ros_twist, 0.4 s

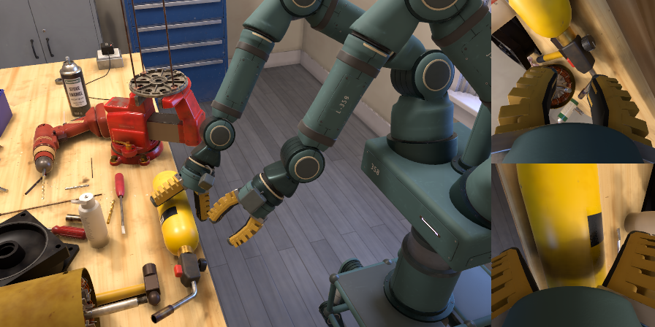R 683 -122 49, 57 28 -77, 81 -2 59, 83. L 611 26 116, 75 -2 -67, -44 73 -52, 36. Camera 749 591 688, -24 -77 -59, -95 31 -1

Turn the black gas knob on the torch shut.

right_twist: {linear: {x: -0.030, y: -0.017, z: 0.190}, angular: {x: 0.00, y: 0.00, z: 0.00}}
right_gripper: {position: 0.082}
left_twist: {linear: {x: 0.000, y: 0.000, z: 0.000}, angular: {x: 0.00, y: 0.00, z: 0.00}}
left_gripper: {position: 0.034}
